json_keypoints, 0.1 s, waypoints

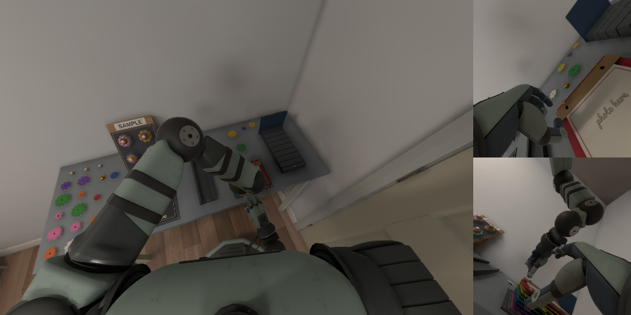R 319 -58 82, 84 39 -36, 38 3 92, 81, tips 13 -11 103, 20 89 104, 5 90 105, -8 33 55. L 456 -22 59, 20 5 -98, -95 -21 -21, 15, tips 14 -20 90, 14 -59 92, 5 -37 62, -9 -34 55. Base. Head -6 57. Camera 122 -9 685, 53 -5 -84, -10 -99 0
{"right": {"points": [217.3, -105.7, 125.1, 299.3, -59.8, 35.1, 337.9, -56.8, 128.0], "thumb": [12.9, -10.6, 103.2], "index": [19.6, 89.4, 104.1], "middle": [4.8, 90.0, 104.8], "ring": [-8.1, 33.5, 55.3]}, "left": {"points": [431.9, -28.1, 176.2, 438.9, -26.1, 55.2, 472.8, -18.5, 62.5], "thumb": [13.5, -19.9, 90.5], "index": [14.0, -59.3, 91.5], "middle": [5.2, -36.7, 62.4], "ring": [-8.8, -33.9, 55.3]}, "base": [0.0, 0.0, 0.000], "head": [-0.101, 1.002]}

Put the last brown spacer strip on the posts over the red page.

{"right": {"points": [217.1, -105.0, 123.7, 299.7, -58.6, 34.5, 337.7, -56.3, 127.7], "thumb": [13.1, -10.7, 103.5], "index": [19.0, 89.3, 104.7], "middle": [4.9, 90.2, 104.8], "ring": [-8.1, 33.5, 55.4]}, "left": {"points": [433.8, -27.9, 168.6, 438.4, -26.1, 47.4, 473.3, -18.5, 54.3], "thumb": [13.6, -19.4, 91.0], "index": [14.1, -59.3, 91.5], "middle": [5.2, -37.4, 62.4]}, "base": [-0.3, 0.1, 0.000], "head": [-0.106, 0.998]}
